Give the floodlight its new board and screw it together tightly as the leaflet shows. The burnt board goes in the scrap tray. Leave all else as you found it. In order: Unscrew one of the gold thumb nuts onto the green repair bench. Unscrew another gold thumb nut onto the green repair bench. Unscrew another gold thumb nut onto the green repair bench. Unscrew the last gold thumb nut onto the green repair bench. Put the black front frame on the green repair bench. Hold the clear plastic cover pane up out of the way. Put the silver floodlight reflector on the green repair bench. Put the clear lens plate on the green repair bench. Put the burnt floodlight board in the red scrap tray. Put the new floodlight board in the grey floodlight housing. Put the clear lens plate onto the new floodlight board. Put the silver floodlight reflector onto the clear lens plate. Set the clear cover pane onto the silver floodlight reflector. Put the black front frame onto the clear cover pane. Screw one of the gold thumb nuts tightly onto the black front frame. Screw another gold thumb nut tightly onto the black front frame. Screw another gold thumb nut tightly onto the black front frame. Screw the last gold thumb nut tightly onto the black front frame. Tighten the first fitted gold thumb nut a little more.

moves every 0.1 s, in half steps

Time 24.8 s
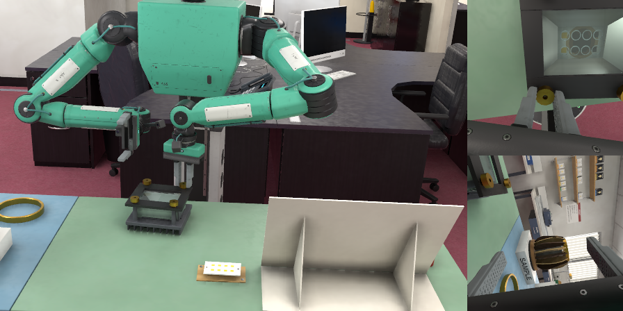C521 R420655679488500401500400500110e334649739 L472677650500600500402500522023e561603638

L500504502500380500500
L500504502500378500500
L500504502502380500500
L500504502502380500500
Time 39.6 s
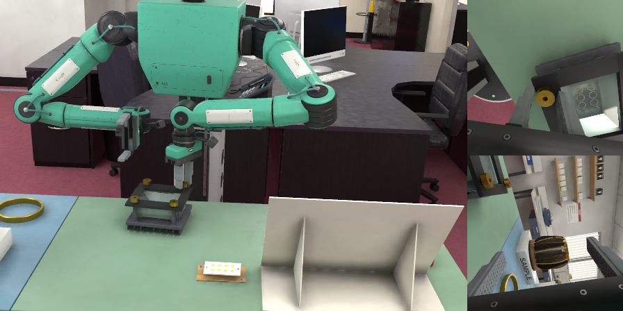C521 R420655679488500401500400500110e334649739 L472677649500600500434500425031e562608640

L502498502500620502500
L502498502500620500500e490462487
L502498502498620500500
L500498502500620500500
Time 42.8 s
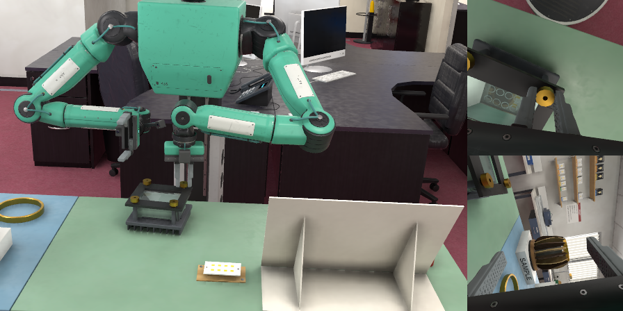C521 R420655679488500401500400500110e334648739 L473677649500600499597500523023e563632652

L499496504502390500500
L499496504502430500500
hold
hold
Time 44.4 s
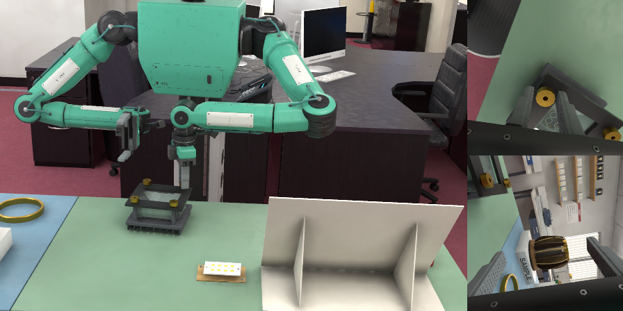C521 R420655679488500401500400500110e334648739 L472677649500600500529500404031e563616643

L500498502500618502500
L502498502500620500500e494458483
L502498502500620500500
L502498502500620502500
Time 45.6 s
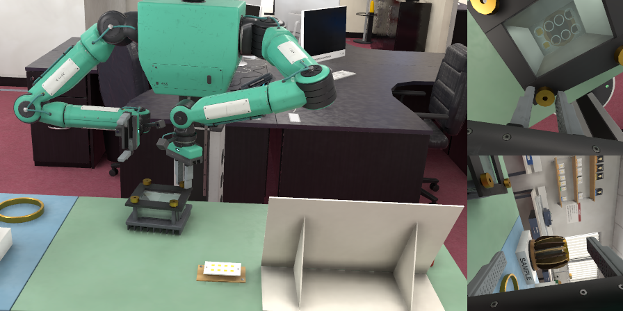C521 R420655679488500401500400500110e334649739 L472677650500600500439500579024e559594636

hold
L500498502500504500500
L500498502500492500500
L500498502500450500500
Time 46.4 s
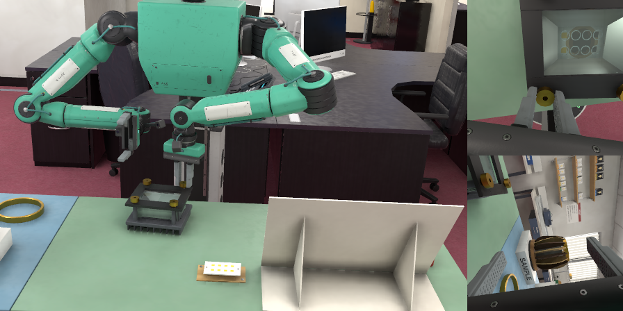C521 R420655679488500401500400500110e334649739 L472677650500600500403500522023e560600637

L500498502502380500500
L500498502502380500500
L500498502500382500500
L500498502500380500500
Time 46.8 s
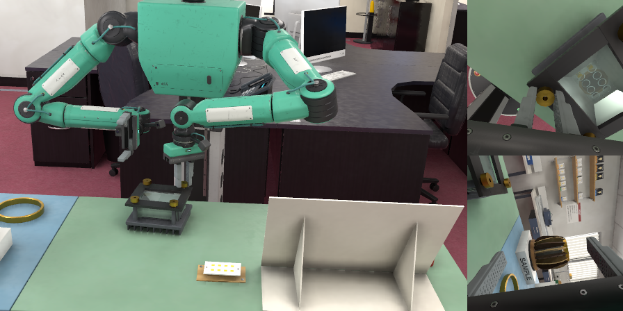C521 R420655679488500401500400500110e334649739 L472677650499600500422499438023e562606639

L500498502502380500500
L500498502502380500500
L500498502502380500500
L500498502502380500500e504532514
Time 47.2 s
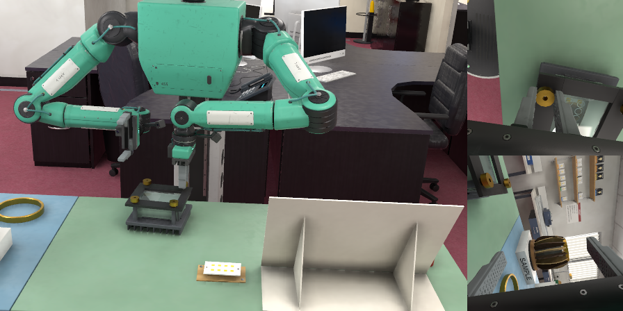C521 R420655679488500401500400500110e334649739 L472677649500600499500499400023e563614643

L501498504502382500500
L501496504502382500500
L501496504502380500500
L501496504502380500500
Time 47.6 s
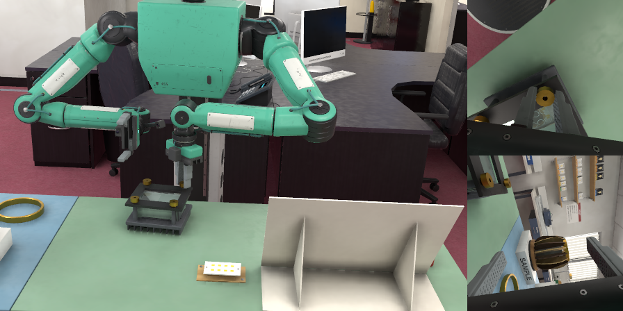C521 R420655679488500401500400500110e334649739 L472677649500600499570499429023e564622646

L501496504502382500500
L499496504502380500500
L499496504502380500500e497536521
L499496504502380500500
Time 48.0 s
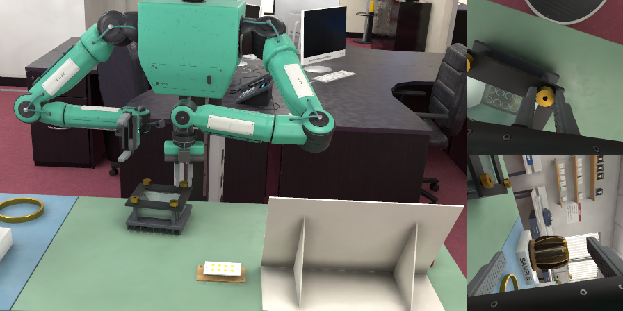C521 R420655679488500401500400500110e334648739 L473677649501600499598499522023e563631651

L499496504502380500500
L499492504502380500500
L499490504502388500500
L498492502500430500500
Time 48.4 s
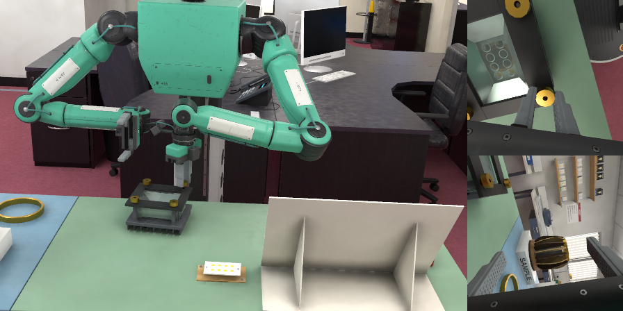C521 R420655679488500401500400500110e334648739 L473676649501600500546499589023e562640657

hold
hold
hold
L501480504500544502500
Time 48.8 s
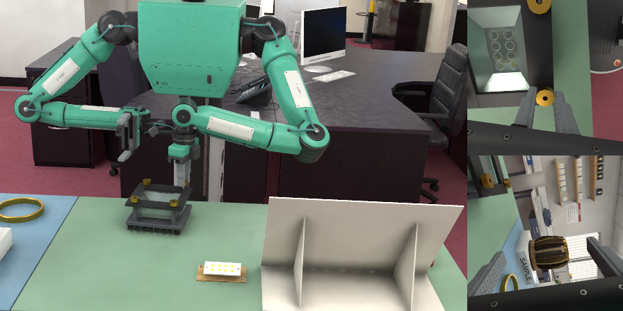C521 R420655679488500401500400500110e334648739 L473676649501600500536500593023e561641658

L507460505500588502500e516434455
L527454508498604500500e536410451
L546462514500604500500e551424473
L559480520500606502500e564444497
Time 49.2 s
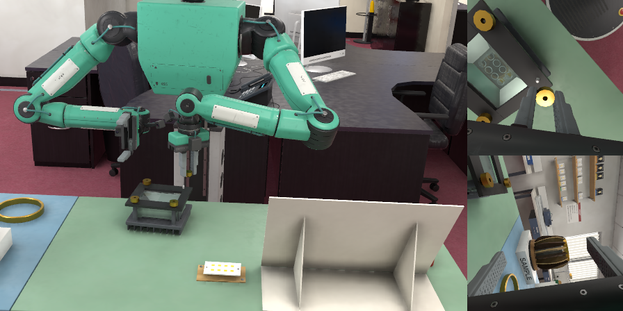C521 R419655679488500401500400500110e334649739 L477668651500600500588500548023e568626650

L563502522500604502500
L559532520500602500500
L553558519500604500500
L551570517500604500500
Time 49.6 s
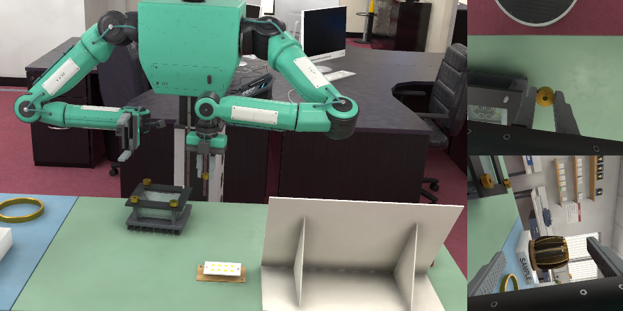C521 R420655679488500401500400500110e334649739 L490674655500600500596500472023e581620654

L551572517500604500500e547500532
L551572519500604500500e542500531
L549570518500604502500e537490523
L540560515500604502500e526484513
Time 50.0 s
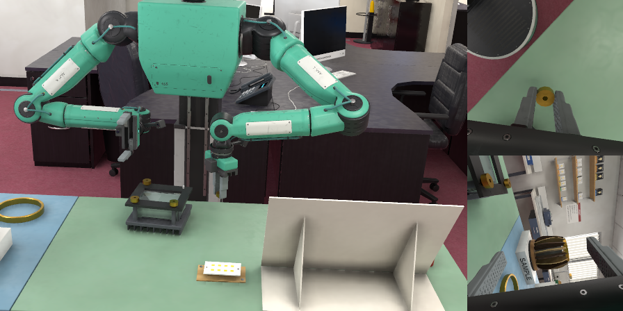C521 R420655679488500401500400500110e334649739 L500690659500600501548500413023e590619660

L530550510498604500500e512484502
L515536506498604500500e499482490
L506524503500598500500e492482485
L502510502500562500500e492488489
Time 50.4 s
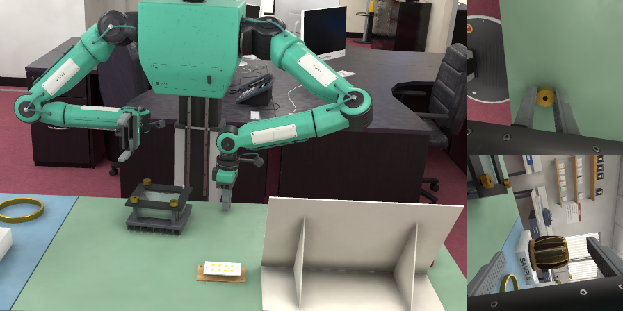C521 R420655679488500401500400500110e334649739 L504699660501600500475500403023e591616659

Le497494494
hold
L500500502500500500500
L500500502500500500513
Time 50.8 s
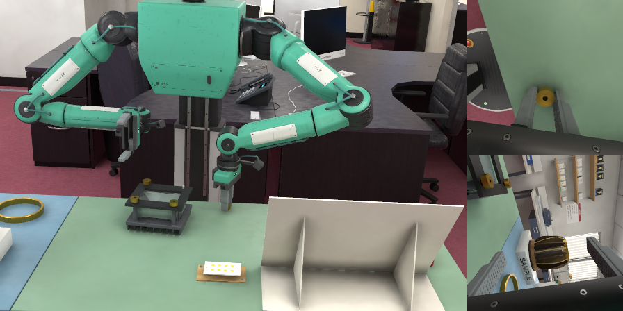C521 R420655679488500401500400500110e334649739 L504699660501600500465500406023e591615658

hold
hold
hold
hold
hold
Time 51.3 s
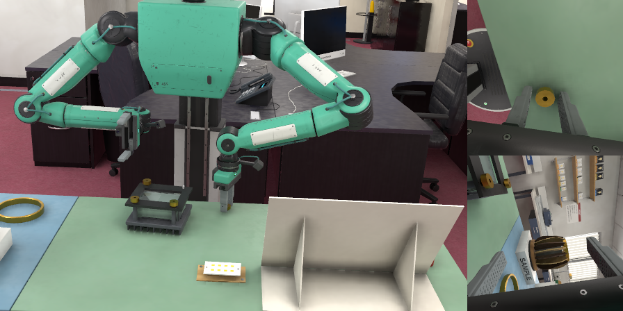C521 R420655679488500401500400500110e334649739 L504699660501600500465500406036e591615659

L494478499500530500500
L485454494500560500500
L467436482500572500500
L450430472500572500500
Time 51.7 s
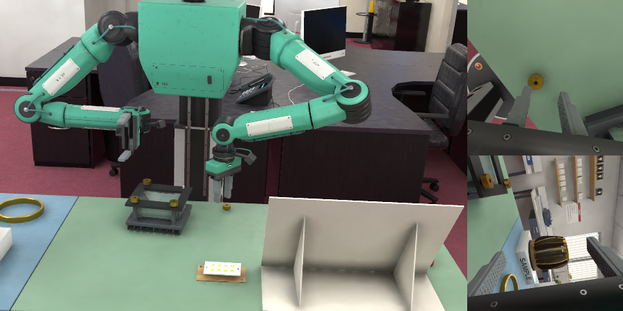C521 R420655679488500401500400500110e334649739 L499689657500600500430500429036e588609654

L441426468500572500500
L439428466500572500500
L437438464500572500500e435448454
L432454463500572500500e432458459
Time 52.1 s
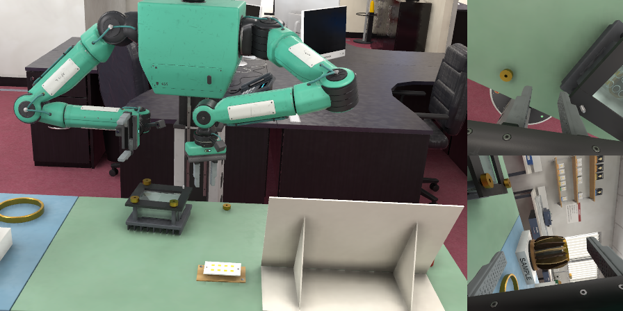C521 R420655679488500401500400500110e334649739 L486675649500600500403500475036e576598643

L422472458500572500500e424472462
L415488455500572500500e415482465
L413494451500572502500e413488471
L413496451500572502500e416492477
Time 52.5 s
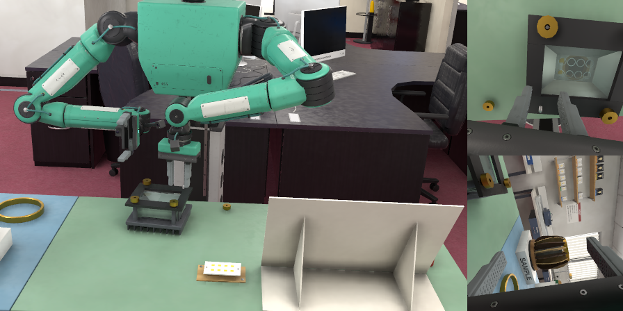C521 R419655679488500401500400500110e334649739 L468672638500600500404500529036e558593636

L415496453498572500500e415494481
L415496453498572500500e415492485
L415494453498572502500
L419494454498572502500
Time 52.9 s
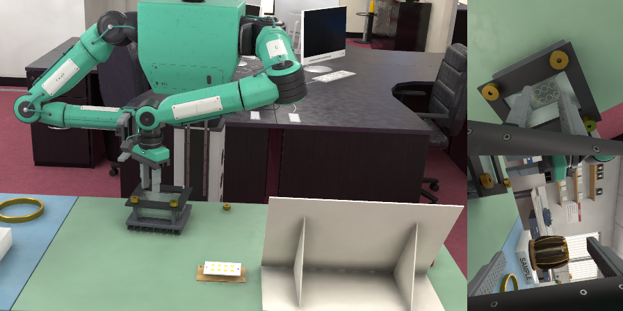C521 R419655679488500401500400500110e334649739 L451672629500600500428500570036e539592632

L437496464498572500500
L456498476500568500500
L478498487500544502500
hold
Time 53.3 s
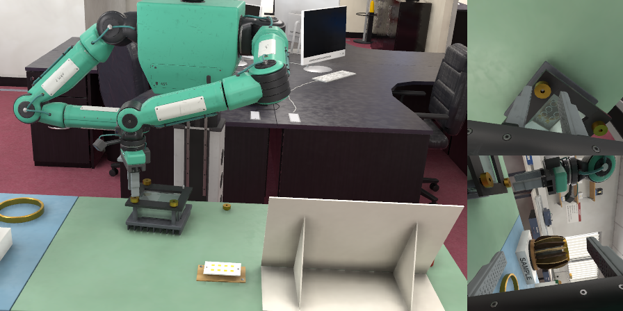C521 R419655679488500401500400500110e334649739 L440672622500600501467499594036e528592632

hold
hold
hold
hold
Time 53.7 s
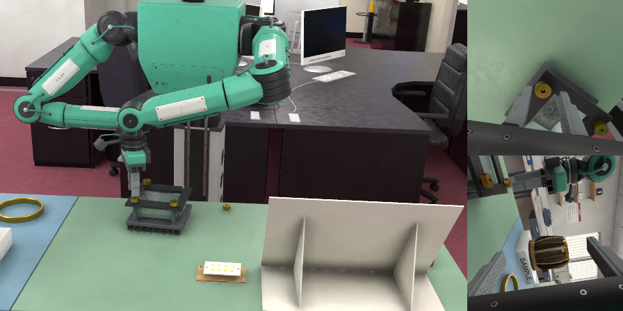C521 R419655679488500401500400500110e334649739 L441672622500600500467500594036e529592632

L504512501498500500500
L508524499
L508528499
L504522499500500500464
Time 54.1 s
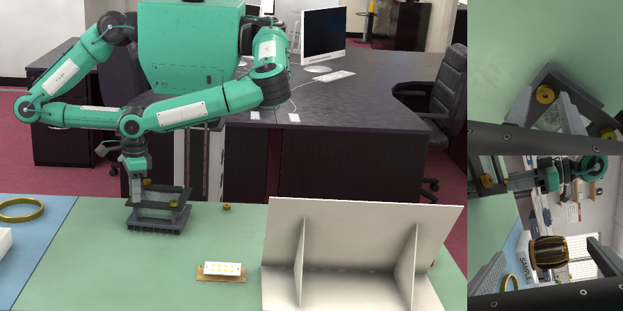C521 R419655679488500401500400500110e334649739 L441677622500600500467500594036e529594632

L500512502
hold
hold
L502500502498492500500
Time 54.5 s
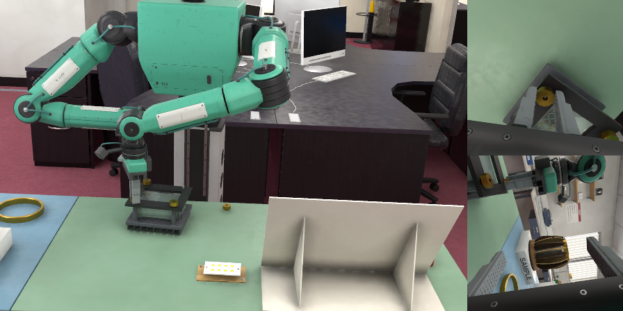C521 R419655679488500401500400500110e334649739 L441677622500600500466500594024e528595632

L502500502500450500500
L502500502500404500500
L502500502500384500500
L502500502500380500500
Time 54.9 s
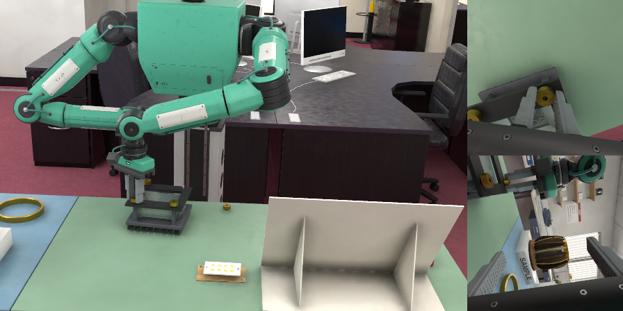C521 R419655679488500401500400500110e334649739 L441677622500600500420500560024e529597632

L502500502500380500500
L502500502500378500500
L502500502502380500500
L502500502502378500500
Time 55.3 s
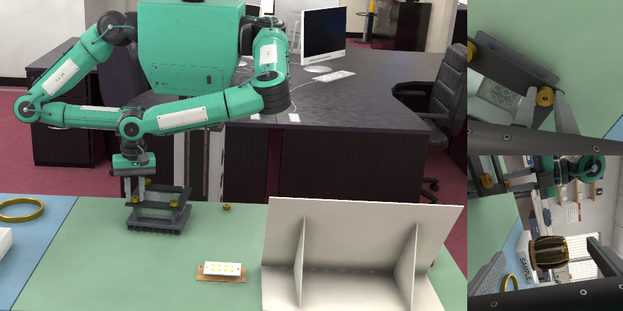C521 R419655679488500401500400500110e334649739 L441677622500600500407500465024e529600633

L503500504502380500500
L503500504500380500500
L503500504502378500500
L501500504502378500500
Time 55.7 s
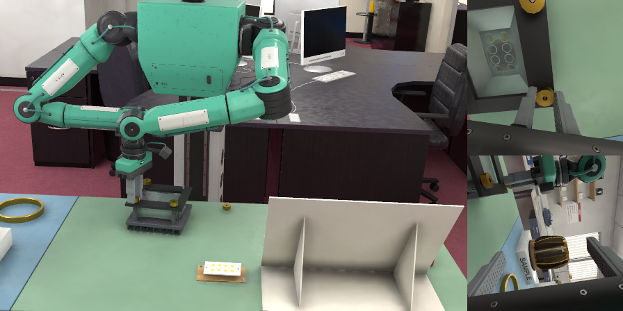C521 R419655679488500401500400500110e334649739 L441677622500600500470500405024e530603634

L501500504502378500500
L501500504502380500500
L501500504502380500500
L501500504502380500500e501514504
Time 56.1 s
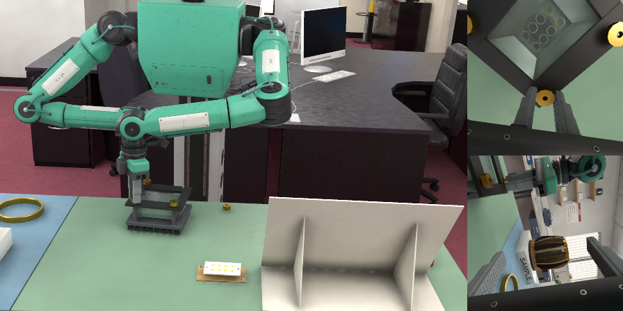C521 R419655679488500401500400500110e334649739 L441677622500600500556500417024e531607635

L501500504502380500500
L501500504502380500500
L501500504502380502500
L501500504502380502500
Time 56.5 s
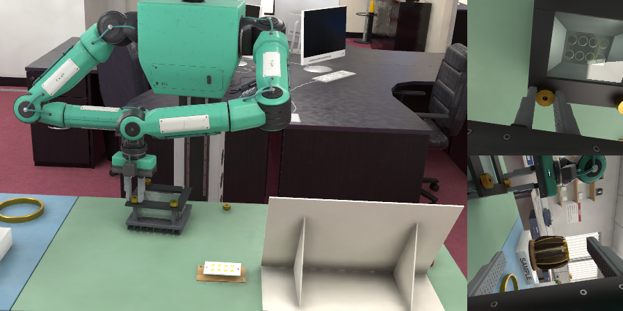C521 R419655679488500401500400500110e334649739 L441677622500600500600500492024e531611636

L501500504502380502500
L501500504500380502500
L501500504500380500500
L499500504500380500500
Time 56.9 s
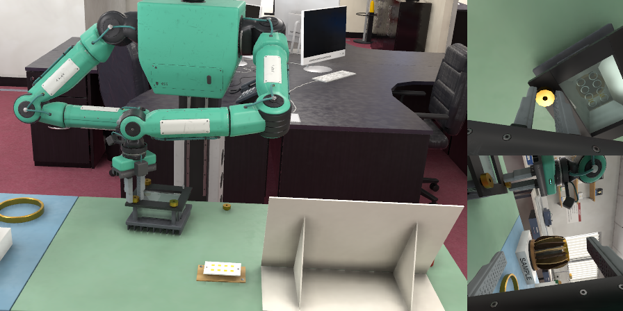C521 R419655679488500401500400500110e334649739 L441677622500600499568500573024e532616638

L499498504500380502500
L499498504500388502500
L499498504500428502500
hold
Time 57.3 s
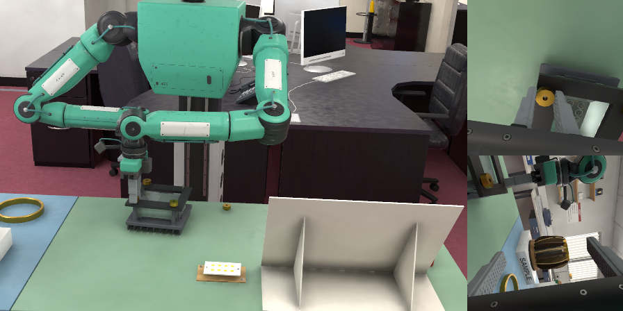C521 R420655679488500401500400500110e334649739 L442677622500600499510501600024e531622640

hold
hold
L499500504500550502510
L499500504500600502507
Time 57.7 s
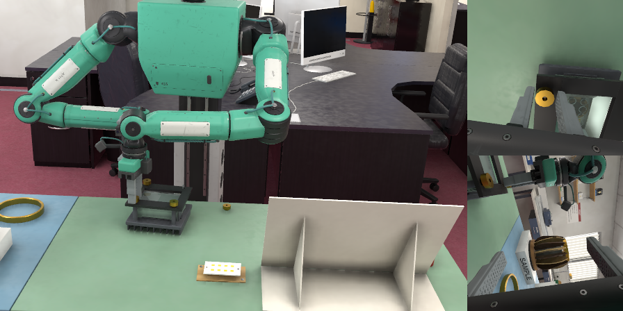C521 R420655679488500401500400500110e334649739 L441678622500600499533501594034e531621640

L500498502500620500500
L502496500500622500500
L502498502500620502500
L502498502500620502500
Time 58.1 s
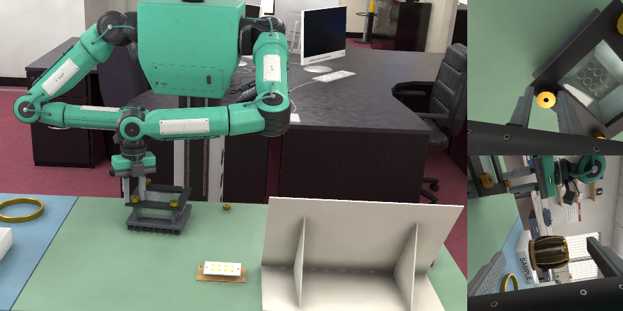C521 R419655679488500401500400500110e334649739 L441678622500600500590500543031e531615637

L504498501498620502500
L502496502498620502500
L502498502500620500500
L502498502500618500500
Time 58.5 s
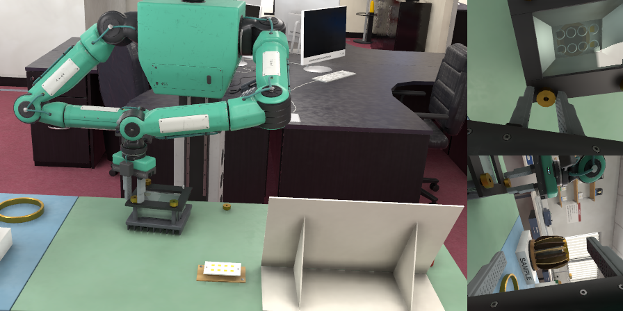C521 R419655679488500401500400500110e334649739 L441677622500600500590500456031e531610636

L502498502500618502500
L502498502498618502500
L502498502498620500500
L503498504500620500500
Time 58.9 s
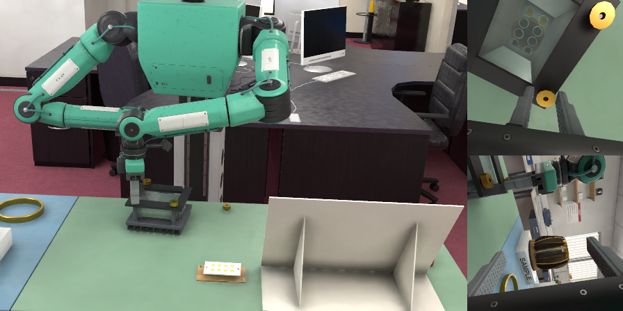C521 R419655679488500401500400500110e334649739 L441677622500600500511500401031e530605634

L502498502500620500500
L504498501500620500500
L502496502500620502500
L502498502500620502500
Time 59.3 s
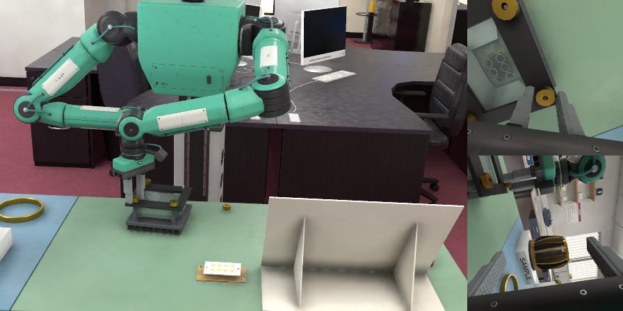C521 R419655679488500401500400500110e334649739 L441677622500600500437501422031e530602633

L502500502500618500500
L502498502500618500500
L502498500500618500500
L504498499500620500500
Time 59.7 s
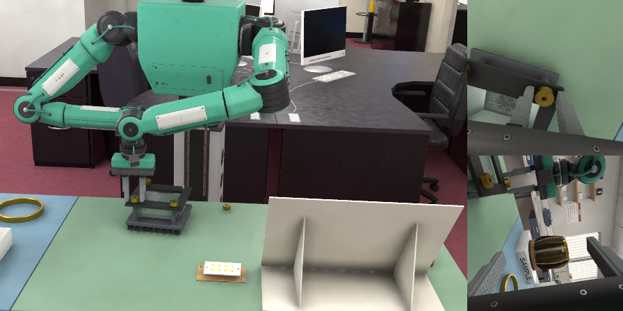C521 R419655679488500401500400500110e334649739 L441677622501600500401501510031e529599633

L504498501500620500500
L502498502500612502469
L502498502500570502500
L502498502498526500500
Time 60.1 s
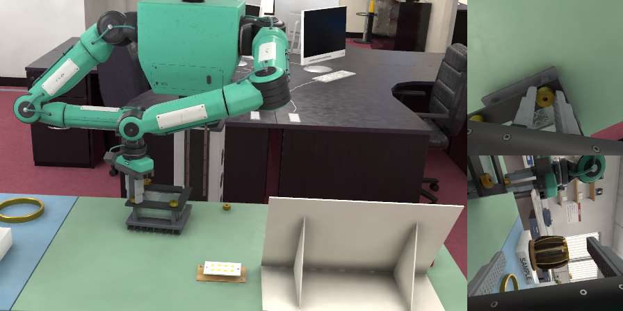C521 R419655679488500401500400500110e334649739 L441677622500600500427500569024e529596632

hold
L502498502500492500500
L502498502500450500500
L503498504500404500500
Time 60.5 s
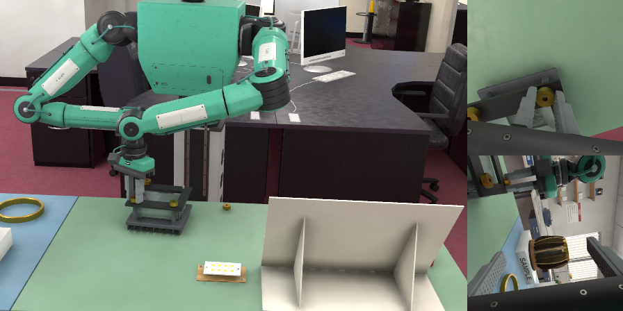C521 R419655679488500401500400500110e334649739 L441677622501600500418501557024e529597633

L503498504500384500500
L503498504500382500500
L503498504500380500500
L503498504502380500500e500510502
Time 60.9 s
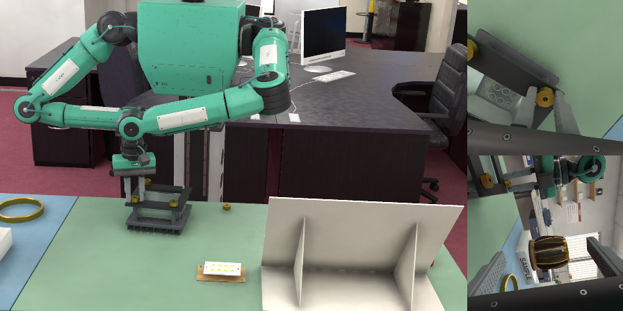C521 R419655679488500401500400500110e334649739 L441677622500600500407500462024e529600633

L503498504502382500500
L501498504502380500500
L501498504502378500500
L501498504502378500500
